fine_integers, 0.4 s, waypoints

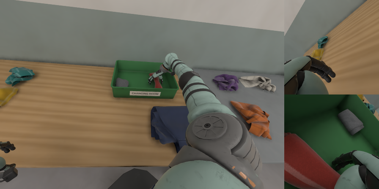R 499 -597 24, -10 -13 -99, 63 76 -17, 80, tips 12 -5 104, 18 89 103, 3 87 104. L 463 173 107, 17 -1 -98, -98 9 -17, 44, tips 13 -11 104, 18 -68 105, 3 -68 106. Base. Head -42 40. Camera 134 -58 547, 47 -51 -72, -66 -74 10
49885,-59697,2388,-10363,-28979,2484,7995,1242,-472,10433,1755,8899,10350,321,8667,10394,46286,17297,10708,-20311,22279,-1902,4414,1288,-1088,10437,1788,-6766,10513,348,-6758,10550,0,0,0,-7307,6979

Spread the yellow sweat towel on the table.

49994,-59557,2391,-10452,-29285,1242,7720,1246,-529,10419,1764,8451,10516,389,8458,10496,46244,17306,10744,-20336,22326,-1885,4414,1303,-1097,10439,1792,-6770,10510,356,-6727,10566,5,-55,3,-7300,6980
